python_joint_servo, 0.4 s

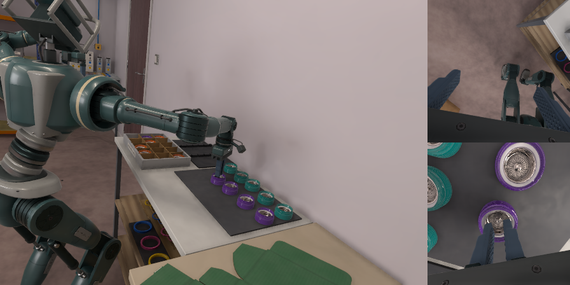R joints 91 88 -98 93 -90 82 -86, 380 -531 49, 0 0 -100, -100 -2 0, 15. L joints 140 64 -110 111 119 -107 47, 358 302 301, 0 0 -100, 0 -100 0, 110. Torso joints 316. Base. Camera -597 -900 499, 88 37 -30, 43 -89 15
right.servo_j([1.580, 1.530, -1.713, 1.623, -1.579, 1.438, -1.494])
right.gripper.move(0.015)
left.servo_j([2.447, 1.118, -1.913, 1.932, 2.083, -1.863, 0.827])
left.gripper.move(0.110)
torso.move(0.316)
base.move(0.000, 0.000, 0.000)

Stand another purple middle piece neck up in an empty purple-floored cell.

right.servo_j([1.553, 1.522, -1.727, 1.608, -1.579, 1.398, -1.500])
right.gripper.move(0.033)
left.servo_j([2.446, 1.115, -1.913, 1.931, 2.084, -1.863, 0.827])
